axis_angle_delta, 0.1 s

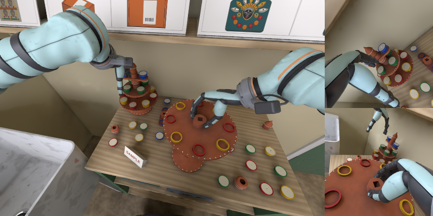R 402 -83 1015, -26 32 -91, 79 62 0, 27, tips 13 21 104, 18 60 105, 3 61 105. L 532 154 1034, 0 0 -100, -100 0 0, 81, tips 13 10 103, 18 -89 104, 3 -90 105. Base. Camera 193 5 1289, 67 5 -74, 6 -100 -1

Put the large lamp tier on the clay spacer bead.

right position: 0.0 0.0 -1.0; rotation: 0.06 -1.00 0.00 0.5; gripper: 1.2; thumb: 0.3 2.3 -0.8; index: -0.1 -1.6 -0.4; middle: 0.1 -0.9 -0.3
left position: 0.0 0.0 0.0
base: 0.0 0.0 0.0
